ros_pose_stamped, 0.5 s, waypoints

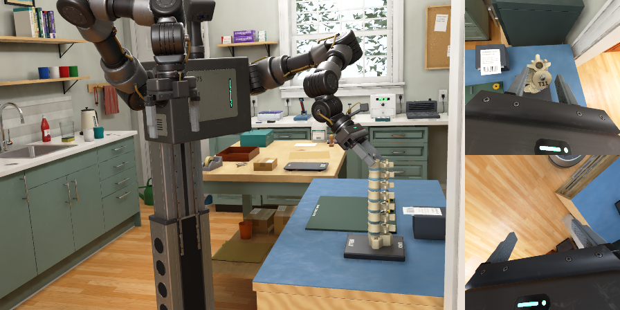R 480 -413 430, 0 0 -100, 0 100 0, 110. L 646 169 278, 69 14 -71, 21 -98 0, 53. Base. Camera 1450 -1097 577, -74 65 -18, 67 74 -5
right_pose: {position: {x: 0.4802, y: -0.4126, z: 0.4302}, orientation: {x: 0.000, y: 1.000, z: 0.000, w: 0.000}}
right_gripper: {position: 0.1100}
left_pose: {position: {x: 0.6458, y: 0.1690, z: 0.2778}, orientation: {x: -0.919, y: -0.096, z: -0.381, w: 0.039}}
left_gripper: {position: 0.0534}
base: {forward: 0.0000, left: 0.0000, turn_left: 0.000}

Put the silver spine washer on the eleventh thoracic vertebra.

right_pose: {position: {x: 0.4805, y: -0.4126, z: 0.4301}, orientation: {x: 0.000, y: 1.000, z: 0.000, w: 0.000}}
left_pose: {position: {x: 0.6004, y: 0.1722, z: 0.2801}, orientation: {x: -0.920, y: -0.103, z: -0.374, w: 0.044}}
